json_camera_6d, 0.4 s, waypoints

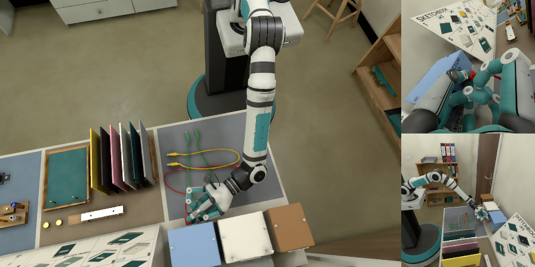R -31 268 792, -80 59 -8, 12 29 95, 8, tips 0 -7 147, 26 -8 108, 7 13 148, -6 13 148, 20 6 94. Base. Camera 927, -4 -40 -91
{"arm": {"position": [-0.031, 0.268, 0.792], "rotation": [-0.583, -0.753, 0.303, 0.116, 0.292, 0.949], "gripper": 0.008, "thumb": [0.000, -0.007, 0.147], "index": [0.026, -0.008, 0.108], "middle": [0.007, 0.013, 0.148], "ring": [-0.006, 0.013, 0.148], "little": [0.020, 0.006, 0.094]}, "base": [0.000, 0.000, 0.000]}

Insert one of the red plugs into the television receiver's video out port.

{"arm": {"position": [-0.030, 0.270, 0.790], "rotation": [-0.584, -0.744, 0.323, 0.159, 0.285, 0.945], "gripper": 0.000, "thumb": [0.000, 0.011, 0.135], "index": [0.026, -0.008, 0.109], "middle": [0.001, 0.000, 0.141], "ring": [0.000, -0.002, 0.140], "little": [0.020, 0.006, 0.093]}, "base": [0.000, 0.000, 0.000]}
